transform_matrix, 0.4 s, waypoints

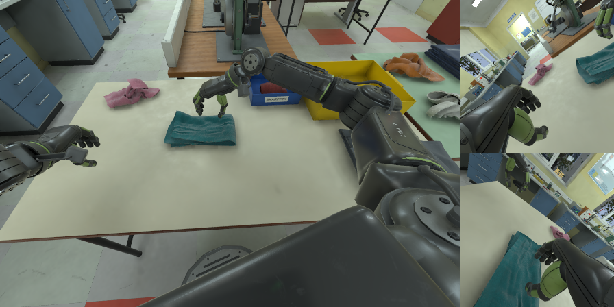R 557 -142 96, 7 14 -99, 47 87 16, 52, tips 15 14 124, 21 80 125, 4 81 125, -13 81 122, -28 82 110. L 493 210 124, 25 -5 -97, -95 17 -26, 40, tips 15 -19 124, 21 -74 126, 4 -74 125, -13 -75 122, -27 -76 109. Base. Head -22 54. Camera 90 -27 515, 54 -22 -81, -37 -93 0
right matrix: -0.882 0.466 0.068 0.557 0.471 0.871 0.139 -0.142 0.005 0.155 -0.988 0.096; gripper: 0.052; thumb: 0.015 0.014 0.124; index: 0.021 0.080 0.125; middle: 0.004 0.081 0.125; ring: -0.013 0.081 0.122; little: -0.028 0.082 0.110
left matrix: -0.177 -0.951 0.254 0.493 -0.984 0.170 -0.050 0.210 0.004 -0.259 -0.966 0.124; gripper: 0.040; thumb: 0.015 -0.019 0.124; index: 0.021 -0.074 0.126; middle: 0.004 -0.074 0.125; ring: -0.013 -0.075 0.122; little: -0.027 -0.076 0.109
base: 0.000 0.000 0.000
head: -0.383 0.943

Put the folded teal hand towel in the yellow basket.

right matrix: -0.886 0.452 0.104 0.538 0.464 0.861 0.209 -0.191 0.005 0.234 -0.972 0.087; thumb: 0.015 0.013 0.124; index: 0.021 0.081 0.125
left matrix: -0.177 -0.951 0.254 0.493 -0.984 0.170 -0.048 0.210 0.003 -0.259 -0.966 0.124; gripper: 0.041; middle: 0.004 -0.075 0.125; little: -0.027 -0.077 0.109
head: -0.380 0.942
